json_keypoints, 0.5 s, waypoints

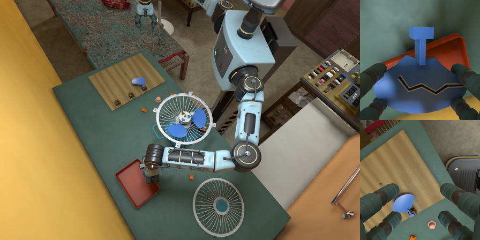R 462 -297 299, 0 0 -100, -100 2 0, 44, tips 19 -30 131, 19 30 131, -19 30 131, -19 -30 131. L 486 462 135, 13 6 -99, -15 99 4, 70, tips 19 42 131, 19 -44 131, -19 -42 131, -19 40 131. Base. Camera 458 606 971, -15 -42 -89, -99 12 11
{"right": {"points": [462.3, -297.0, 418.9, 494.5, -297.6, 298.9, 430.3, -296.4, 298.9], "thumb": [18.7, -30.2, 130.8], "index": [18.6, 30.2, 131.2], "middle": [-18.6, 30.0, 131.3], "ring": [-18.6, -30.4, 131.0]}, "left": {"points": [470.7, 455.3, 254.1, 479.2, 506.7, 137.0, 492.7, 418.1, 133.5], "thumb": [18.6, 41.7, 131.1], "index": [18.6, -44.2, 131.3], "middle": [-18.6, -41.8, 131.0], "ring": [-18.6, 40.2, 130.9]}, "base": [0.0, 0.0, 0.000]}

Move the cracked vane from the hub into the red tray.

{"right": {"points": [462.4, -297.2, 418.9, 494.5, -297.6, 298.9, 430.2, -296.4, 298.9], "thumb": [18.7, -29.5, 130.7], "index": [18.6, 30.2, 130.7], "middle": [-18.6, 29.7, 130.9], "ring": [-18.6, -29.7, 130.8]}, "left": {"points": [471.7, 460.5, 214.0, 477.0, 504.7, 96.5, 496.1, 432.7, 94.0], "thumb": [17.3, 33.3, 131.0], "index": [21.6, -26.2, 130.3], "middle": [-15.6, -26.9, 130.0], "ring": [-15.6, 25.2, 129.9]}}
